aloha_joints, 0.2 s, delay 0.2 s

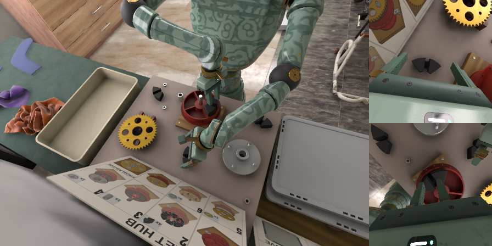R joints 100 8 -101 98 -119 84 0, 421 59 156, 13 14 -98, 92 -38 7, 30. L joints 70 9 -63 46 -121 75 -66, 634 31 72, 17 -51 -84, -95 -32 0, 110. Torso joints 385. Base. Camera 842 193 755, -41 -28 -87, -43 90 -9
[1.224, 0.164, -1.102, 0.806, -2.108, 1.306, -1.158, 1.00, 1.741, 0.131, -1.759, 1.714, -2.079, 1.475, -0.004, 0.27, 0.385, 0.000, 0.000, 0.000]

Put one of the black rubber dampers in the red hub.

[1.224, 0.164, -1.102, 0.805, -2.108, 1.306, -1.158, 1.00, 1.795, 0.015, -1.822, 1.499, -1.885, 1.567, -0.561, 0.27, 0.385, 0.000, 0.000, 0.000]
